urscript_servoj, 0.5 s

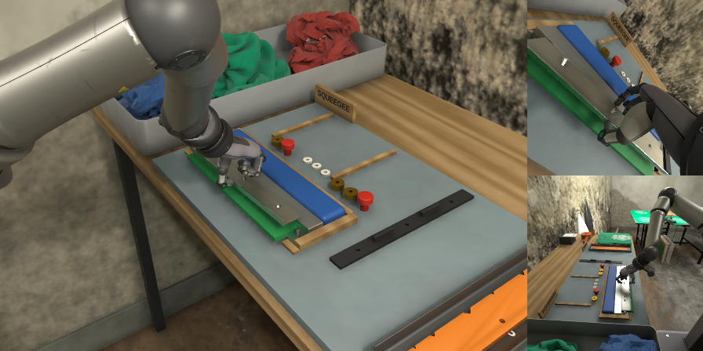R joints 126 32 32 126 -137 -46 115, 467 -88 42, 2 3 -100, 100 0 2, 20, tips 14 16 91, 15 61 92, 5 37 53, -8 36 47. Torso joints 747. Base. Camera 85 -756 582, 44 69 -57, 83 -55 -3
servoj([2.1948, 0.5631, 0.5501, 2.1930, -2.3969, -0.8013, 2.0142])
rq_move(191)
set_thumb([0.014, 0.016, 0.091])
set_index([0.015, 0.061, 0.092])
set_middle([0.005, 0.037, 0.053])
set_ring([-0.008, 0.036, 0.047])
set_torso([0.747])
set_base([0.000, 0.000, 0.0000])

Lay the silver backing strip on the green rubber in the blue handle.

servoj([2.1802, 0.5616, 0.5514, 2.1852, -2.4094, -0.8022, 2.0199])
rq_move(184)
set_thumb([0.014, 0.014, 0.091])
set_index([0.014, 0.063, 0.092])
set_base([0.000, 0.000, -0.0002])
